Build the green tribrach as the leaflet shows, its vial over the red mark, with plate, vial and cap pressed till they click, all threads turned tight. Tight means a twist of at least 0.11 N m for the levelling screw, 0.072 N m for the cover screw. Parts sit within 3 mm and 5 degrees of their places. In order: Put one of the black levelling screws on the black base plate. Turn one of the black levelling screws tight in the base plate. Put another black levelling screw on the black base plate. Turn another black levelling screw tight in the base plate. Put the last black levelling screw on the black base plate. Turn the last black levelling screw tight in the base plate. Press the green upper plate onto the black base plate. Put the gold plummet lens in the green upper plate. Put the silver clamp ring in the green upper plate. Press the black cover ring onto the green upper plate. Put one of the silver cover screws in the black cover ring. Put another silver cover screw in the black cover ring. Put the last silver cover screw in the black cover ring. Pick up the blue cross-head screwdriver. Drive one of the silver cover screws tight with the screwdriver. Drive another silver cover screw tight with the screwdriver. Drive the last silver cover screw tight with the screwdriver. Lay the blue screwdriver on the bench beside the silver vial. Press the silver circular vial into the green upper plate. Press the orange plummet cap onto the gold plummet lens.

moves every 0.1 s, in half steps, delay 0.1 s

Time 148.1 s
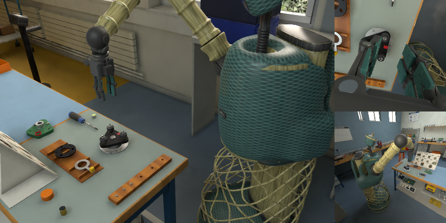C532 R431648519500600499568500573042e487549620

B497501521
R500500502 B498501510
R499498504
R499498504
hold
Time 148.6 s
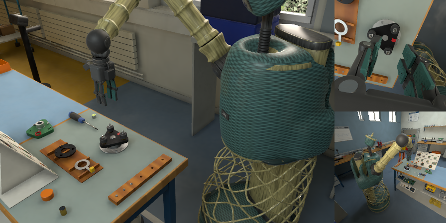C532 R433647513500600499565501576042e485549616

hold
hold
R481506507500500500510 B500500500
R457514513
R432524519e469526501
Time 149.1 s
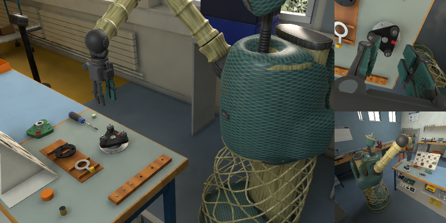C532 R430648515500600499565501576051e484550616

R415530525e462536500
R408532528e460538498
R408532528e460538496
R408532528e461536494
R408532528e461538490
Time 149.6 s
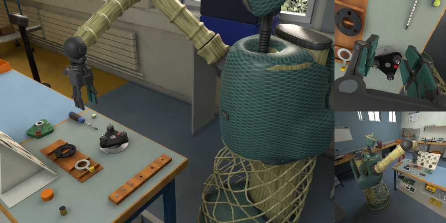C532 R406657522501600499565500576052e474559616

R408532528e461540488
R406532527e462544486
R406530527502502502500e462544484
R408532528e460546481
R408532528
